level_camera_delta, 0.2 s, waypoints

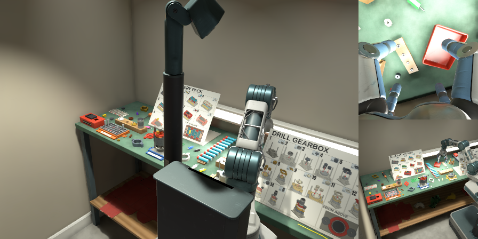R 419 718 1280, 0 100 0, 29 0 96, 122, tips 0 -70 158, 73 0 158, 0 71 158, -72 0 158. Base. Camera 791, 1 41 91, 100 -1 0

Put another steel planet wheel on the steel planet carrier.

R509498497500500500466t500520500i483500500m500483500r519500500 B500500501
